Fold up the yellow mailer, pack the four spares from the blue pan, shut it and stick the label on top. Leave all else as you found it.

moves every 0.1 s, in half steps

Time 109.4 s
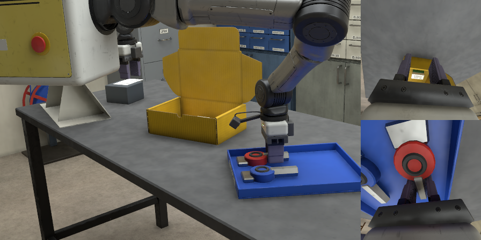C516 R552619545500600500500500600025e565520483 L449579655500600500558500582042e368531644

R497420520500498500500
R495412549500490500500
R489430578501480502500
R482446605501474502500
R482454618500470500500e494622552
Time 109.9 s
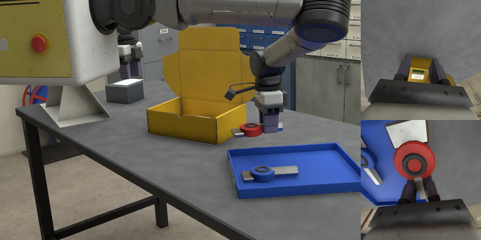C516 R550601559500600500488500599025e566523486 L449579655500600500558500582042e368531644

R482458624500470500500
R480458624500470500500
R470466619500470500500
R455474613500470500500
R438484601500472500500
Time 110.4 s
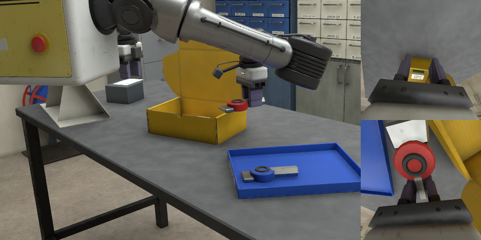C516 R543592591500600500462500592025e561550511 L449579655500600500558500582042e368531644

R423490595500472500500
R409498589500470500500
R402502584501470502500e456530608
R397504584501470502500e462508607
R399504583500470500500e456502606
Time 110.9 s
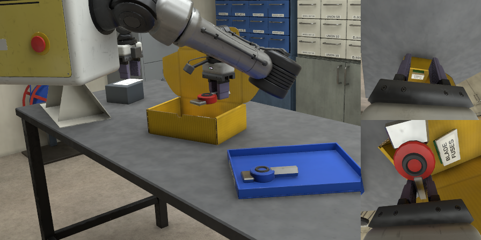C516 R519591614500600500439500579025e551559540 L449579655500600500558500582042e368531644

R400502585500470500500e444506603
R399506583501472502500
R409516574501472502500
R425530563500474500500
R453554547500484500500
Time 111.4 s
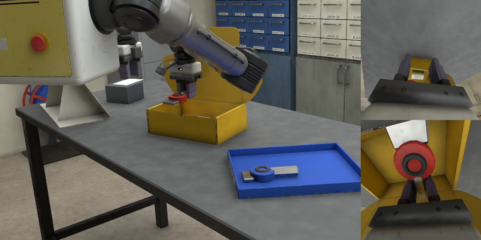C516 R495595634501600499420501560025e535561564 L449579655500600500558500582042e368531644

R478578531
R499598517501500502500
R507600509
R507578504
R504548501500500500513
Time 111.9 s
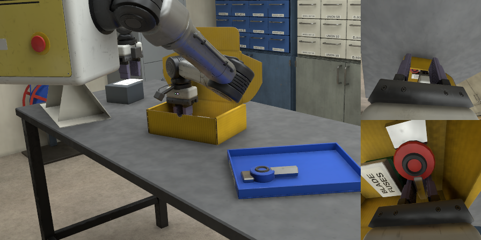C516 R493617639500600500419500558025e527568565 L449579655500600500558500582042e368531644

R504520499
hold
hold
hold
hold
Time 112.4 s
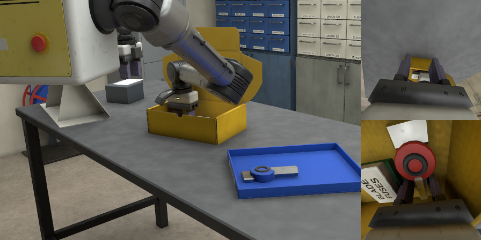C516 R493619639500600500419500558038e526569565 L449579655500600500558500582042e368531644

hold
hold
R500444500e519478507
R503390497500502500500e532460510
R523376485500506500500
R544404464500510500500
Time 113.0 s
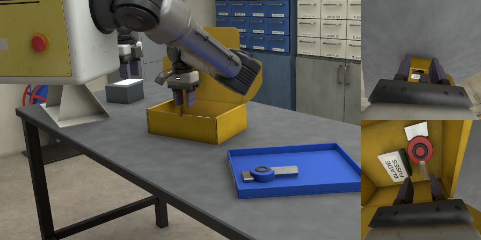C516 R496600637500600500420500561038e532563565 L449578656501600500558500582042e368531644

R571442434500518500500
R592468413500524500500
R603482402498528501500
R605482401498528501500
R600486400498528501500e569468385
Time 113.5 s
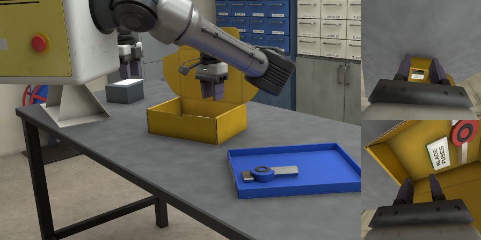C516 R520592614500600500435500576038e550559543 L449579655501600500558500582042e368531644

R595490398500528500512
R585496390500528500500
R571500384500528500500
R554508376498528499500
R542514371498528499500
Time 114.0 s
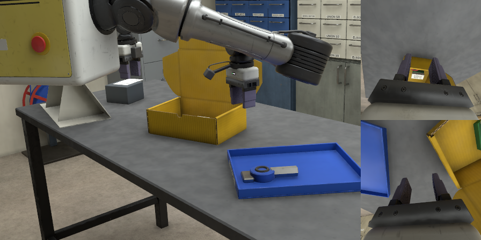C516 R539592584500600500457500590050e563547510 L449579655501600500558500582042e368531644

R534520365500528500500
R531522362500528500500
R529520361500528500500
R529520363500528500500
R529520363501528502500
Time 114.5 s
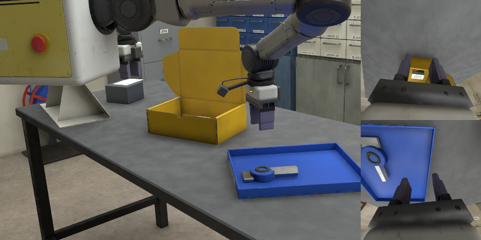C516 R547598549501600500481500598050e566512484 L449579655501600500558500582042e368531644

R529520363499528502500e480364474
R530520365500528500500
R526518374500526500500
R517512416500516500500
hold
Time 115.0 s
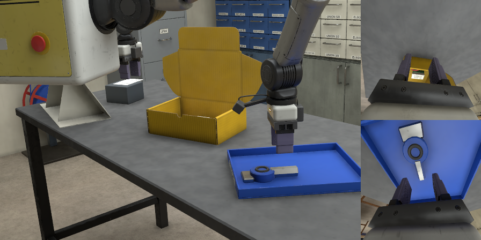C516 R553602520500600500501500600050e561486479 L449579655501600500558500582042e368531644

R500500500
hold
R498506501
R498540501
R498574501
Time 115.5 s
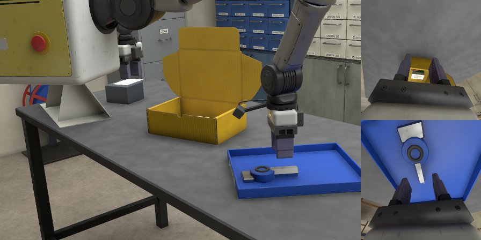C516 R553607520500600500501500600050e562489479 L449579655500600500558500582042e368531644

R496582501
R498568501
R500540500
hold
hold
R502498501500500500460
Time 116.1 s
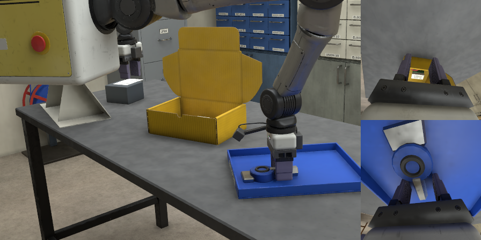C516 R552619520500600500501500600050e564503480 L449579655500600500558500582042e368531644

R501500502500500500460
R500500500500500500460
R500500500500500500460
R500500500500500500461
hold
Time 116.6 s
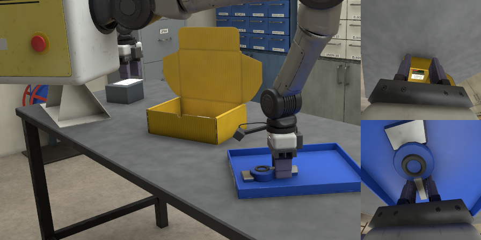C516 R553619520500600500501500600025e564503480 L449579655500600500558500582042e368531644

hold
hold
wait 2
R500458506
R497422520500498500500
R498416551500488500500
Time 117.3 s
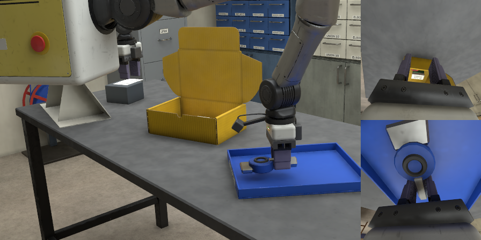C516 R552611522501600500500500600025e563496480 L449579655500600500558500582042e368531644

R495438583501476502500
R488456612501468502500
R486466627500468500500
R488470632500468500500
R490472632500466500500
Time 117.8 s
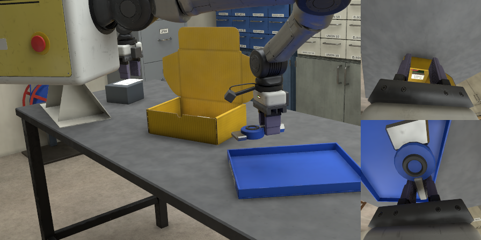C516 R550599550500600500475500597025e566509483 L449579655500600500558500582042e368531644

R489472630500466500500
R488472631500468500500
R483472630500468500500
R478476627500466500500e486598612
R463482619500466500500
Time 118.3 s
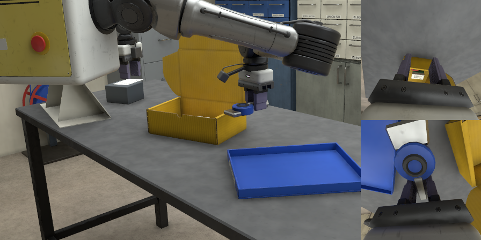C516 R545592583500600500447500585025e564542504 L449579655500600500558500582042e368531644

R449488612500468500500
R428498604500468500500
R416506597500466500500
R416518584500468500500
R427530571500470500500
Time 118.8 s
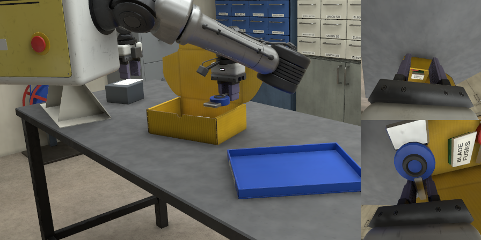C516 R527593610500600499424501565025e555556534 L449579655500600500558500582042e368531644

R452556551500482500500
R476580534
R497600518501500502500
R505602509
R507578504
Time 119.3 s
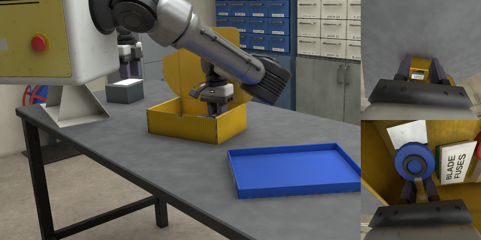C516 R521613619500600499419500558025e546565541 L449579655500600500558500582042e368531644

R504546501500500500513
R502520499
hold
R501500498
hold
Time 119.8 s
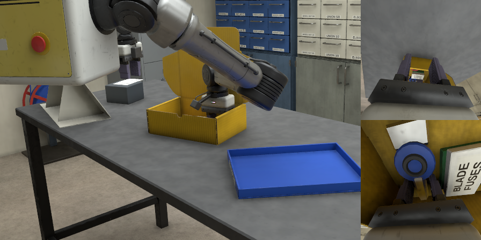C516 R521619619500600500419500558038e545567541 L449579655500600500558500582042e368531644

hold
hold
L500498500
R500490500e504484501 L500490500e501486502
R500474500e504468501 L500474500e501468502
R502456501e502456499 L501456502e500456500
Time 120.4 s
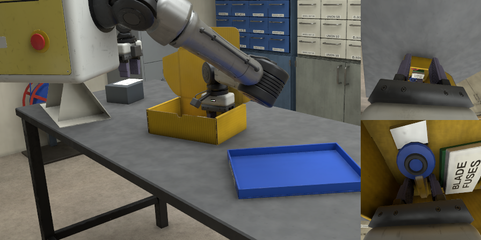C516 R521617619500600500419500558038e545564541 L449576655500600500558500582042e368528644

R500450500e502454499 L501448502e500452500
R500448500e502454499 L500448500e500452500
R500454500e500456500 L499454498e500456500
R500464500e498458499 L500464500e500460500
Re498474499 Le501476498
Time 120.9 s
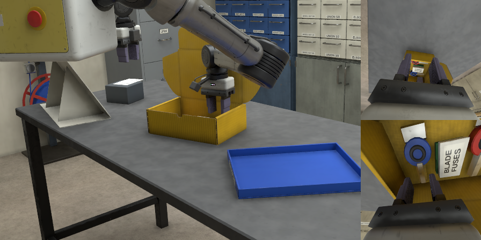C516 R522604619500600500419500558038e545553541 L449564655501600500558500582042e368516644

hold
L499502498
hold
hold
R503452480500488500500 L521494508
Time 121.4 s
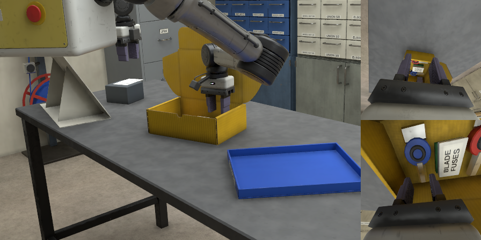C516 R521604619500600499419500558038e545551541 L449564655500600500558500582042e368515644

R509406458500474500500 L539490514
R529388448502452499500 L554488516
R540394451500432500500 L553490518
R543400452500420500500 L549490519
R546400456500416500500 L547490518
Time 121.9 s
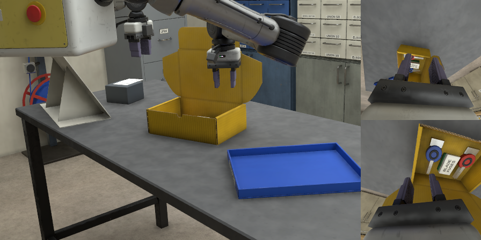C516 R528579607500600500401500516038e557538531 L461561660500600500558500581042e381513643

R550404458498416501500 L549490517
R551410469498418501505 L551490517
R556430500500420500500 L551488519
R562452534500420500500 L549488519
R569472566500418500500 L549488519501502502500
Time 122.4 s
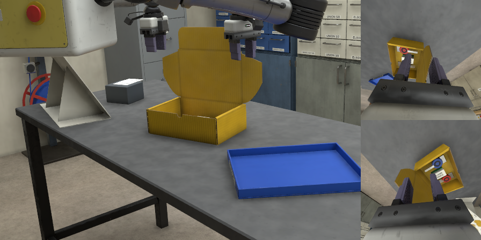C516 R542559604500600500416500446043e564524526 L474558664500600500558500581042e396511640

R568482576500424500500 L545490518
R545492554499450498500 L530494510
R516498520
hold
R499502498
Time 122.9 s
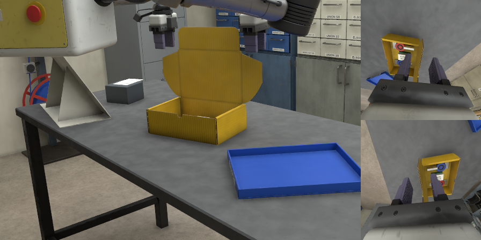C516 R551557615500600500441500419043e563523535 L480557666499600500559501581042e404509637

R502504501 L501504502
R502528499 L500528500
R499558498 L499556498
R499574496 L498572494
R499568498 L499568496501498498500
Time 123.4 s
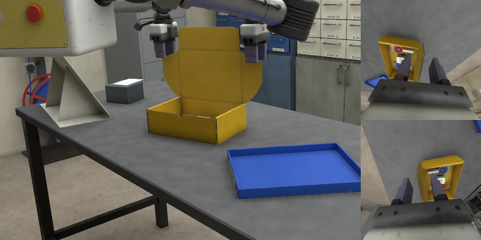C516 R552567614500600500441500419043e562526534 L480567666499600500559501581042e405514635

R500542500 L500542500
L500516500500500500500
R501502502
R502500501500498500460 L502500499500500500460
R500500500501498502460 L500500500500500500460
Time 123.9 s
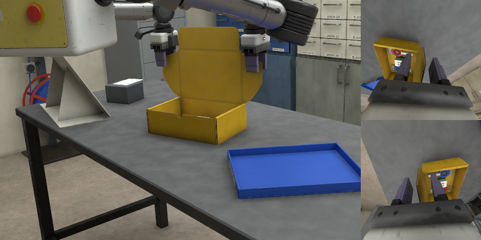C516 R552572615501600500442500419043e561528533 L480572666500600500558500581042e405517635

R498500501501500502460 L500500500500500500460e501492502
hold
L500498500500500500460
R500498500500500500465
hold
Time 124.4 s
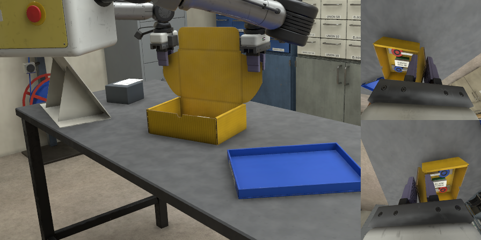C516 R552572615500600500442500419017e561528533 L480572666500600500558500581014e405516635

hold
hold
hold
hold
hold
R491500490500528500500 L492500488500472500500
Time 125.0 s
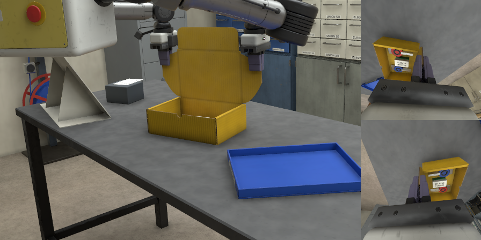C516 R552572615500600501441500419002e561528533 L480572666500600500558500581002e405516635

R482500480500558500500e503500482 L487500477500442500500
R472500477500574500500e503502482 L486500467500426500500
R469500480500576500500 L492500465498422501500
R466500485498578501500 L496500464498422501500
R464500490500578500500 L500500465498422501500
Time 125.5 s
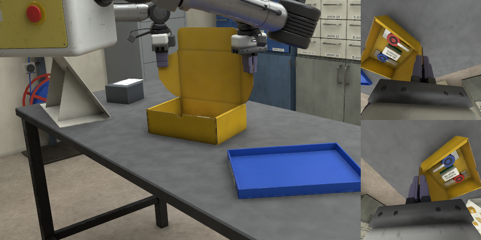C516 R545572610500600501406501467002e561530529 L478572658500600501501499600002e399520637

R460502493502578499500 L504502462501422498500
R459504495506578498500 L507504459505422494500e489514499
R457508496512578497500 L509506458507422490500e487516499
R455510496517576495500 L511510457510424485500
R457516494525570493500 L508514456515430479500
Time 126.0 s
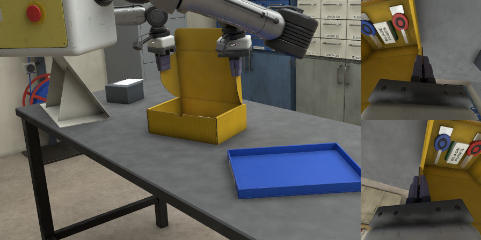C516 R535573608506599508407502536002e559535527 L479573648506600508436497577002e395525636

R458522491531562491500 L504520457519438474500
R463534479541540482500 L492534459530460466500
R468544470548518472500 L481544462541482463500
R473554464550506465500 L475552463548494463500
R478558467548502465500 L476556467548498465500e451556483
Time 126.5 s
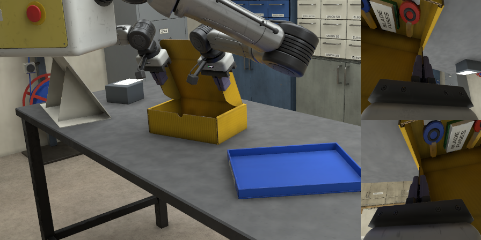C516 R525583602529586541422498562002e557544515 L477582637529587541416502554002e384537634

R486560473545496462500 L479558477549504469500e460554478
R491556477540492464500 L483556486549508474500e468550474
R494536487524494476500 L490536493531506485500
R498514494508498491500
L501500504502500499500
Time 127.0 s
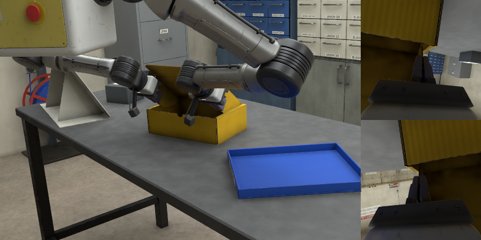C516 R523593598545562563419499559002e552550505 L473593633545563563419500558002e377547630

hold
R501500502
hold
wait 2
L503498503
hold
